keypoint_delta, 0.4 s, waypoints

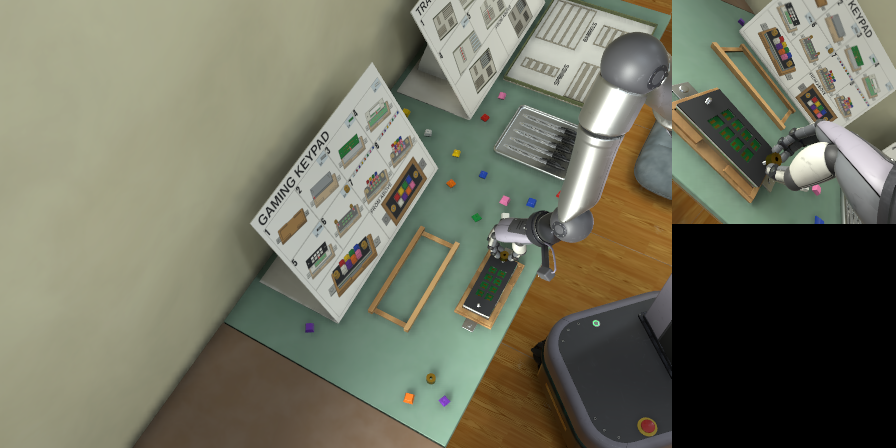R 204 1257 684, 0 100 0, -85 0 52, 11, tips 13 28 104, 20 52 105, 5 51 105, -8 36 47. Base. Camera 1312, -9 85 52, 99 10 0

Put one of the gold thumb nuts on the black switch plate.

R499504500490501506510500494t500506498i499497499m500497499r500500500 B500500500
